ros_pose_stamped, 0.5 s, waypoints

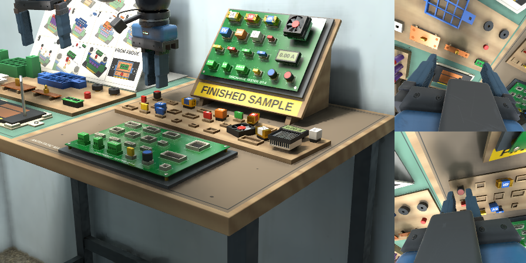R 631 -51 873, 0 0 -100, -15 -99 0, 24. L 532 174 956, 9 -1 -100, 14 -99 2, 94. Base. Camera -413 -874 1217, 78 53 -33, 56 -83 -2
right_pose: {position: {x: 0.6309, y: -0.0512, z: 0.8733}, orientation: {x: -0.997, y: 0.074, z: 0.000, w: 0.001}}
right_gripper: {position: 0.0237}
left_pose: {position: {x: 0.5322, y: 0.1742, z: 0.9565}, orientation: {x: 0.997, y: 0.070, z: 0.043, w: 0.006}}
left_gripper: {position: 0.0940}
base: {forward: 0.0000, left: 0.0000, turn_left: 0.000}

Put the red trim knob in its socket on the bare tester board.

right_pose: {position: {x: 0.6305, y: -0.0530, z: 0.8513}, orientation: {x: -0.997, y: 0.074, z: 0.000, w: 0.001}}
base: {forward: 0.0000, left: -0.0001, turn_left: 0.000}
